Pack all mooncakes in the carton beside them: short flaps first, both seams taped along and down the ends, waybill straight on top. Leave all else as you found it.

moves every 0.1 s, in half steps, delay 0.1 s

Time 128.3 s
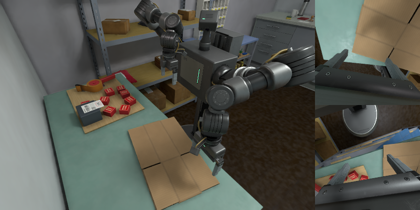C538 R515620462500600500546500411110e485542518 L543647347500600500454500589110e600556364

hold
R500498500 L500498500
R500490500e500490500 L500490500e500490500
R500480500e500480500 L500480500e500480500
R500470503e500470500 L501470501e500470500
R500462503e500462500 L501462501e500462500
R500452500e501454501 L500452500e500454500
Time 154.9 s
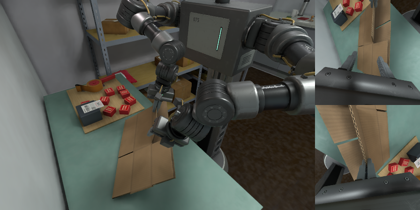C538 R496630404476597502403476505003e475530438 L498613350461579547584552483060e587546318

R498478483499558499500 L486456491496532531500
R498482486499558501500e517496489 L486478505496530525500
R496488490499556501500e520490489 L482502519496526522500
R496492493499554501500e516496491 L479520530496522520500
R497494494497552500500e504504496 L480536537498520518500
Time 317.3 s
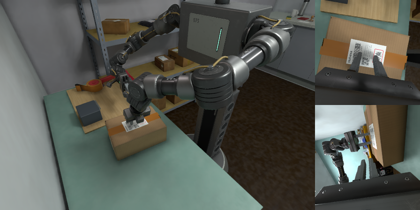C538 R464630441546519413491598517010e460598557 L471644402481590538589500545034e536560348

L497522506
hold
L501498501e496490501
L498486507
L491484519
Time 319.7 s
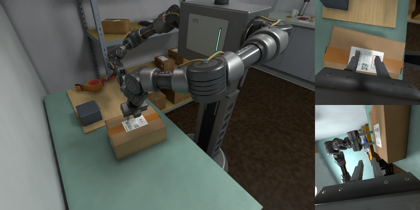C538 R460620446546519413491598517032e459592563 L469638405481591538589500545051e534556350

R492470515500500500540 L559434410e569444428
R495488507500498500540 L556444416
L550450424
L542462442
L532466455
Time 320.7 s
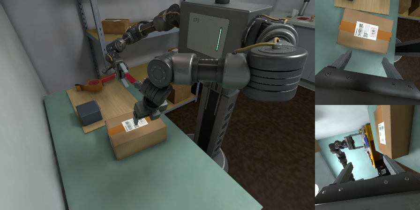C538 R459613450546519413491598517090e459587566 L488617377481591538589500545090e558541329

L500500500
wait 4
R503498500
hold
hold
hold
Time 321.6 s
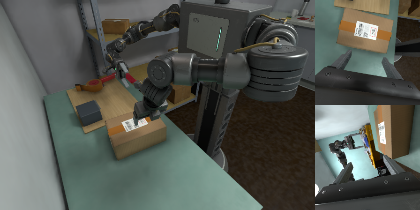C538 R459612450546519413491598517090e459586566 L488617377481591538589500545090e558541329

hold
hold
hold
R500500500
hold
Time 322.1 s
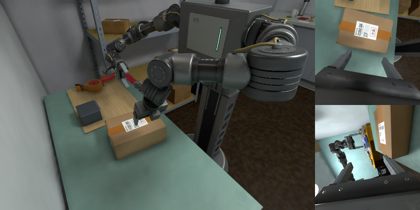C538 R459612450546519413491598517090e459586566 L488617377481591538589500545090e558541329

hold
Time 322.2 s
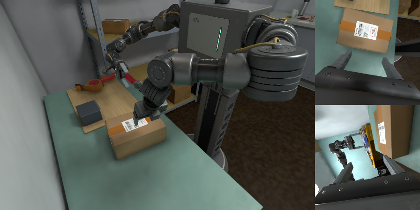C538 R459612450546519413491598517090e459586566 L488617377481591538589500545090e558541329

L500500500
done
